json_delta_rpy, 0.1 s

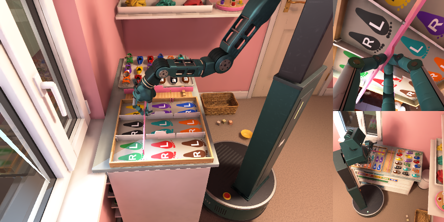R 302 474 112, 2 3 -100, -61 -79 -3, 0, tips 0 -12 152, 5 3 151, -5 3 150. Base. Camera -331 888 758, 58 -50 -65, -65 -76 -1

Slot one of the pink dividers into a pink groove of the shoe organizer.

{"arm": {"position": {"x": 0.1, "y": -0.8, "z": -5.2}, "rotation": {"roll": -0.9, "pitch": -0.7, "yaw": 0.1}, "grip": 0.23}}
